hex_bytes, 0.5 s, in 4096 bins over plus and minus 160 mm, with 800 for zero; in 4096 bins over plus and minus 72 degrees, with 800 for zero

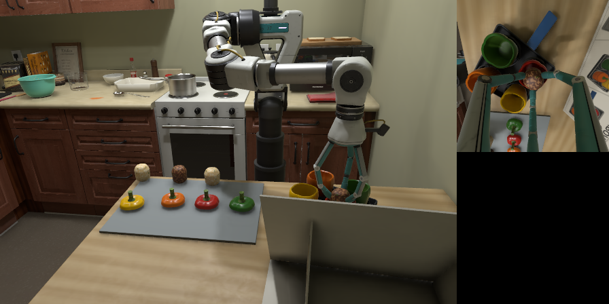R 263 444 720, 0 100 0, -55 0 -83, 39, tips 0 -24 198, 23 14 199, -23 13 199. Base. Camera 544, -2 40 91, 100 4 0

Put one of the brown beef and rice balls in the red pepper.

7FE8028698058007FFC268006F584B9658D28846A48D5881800800800
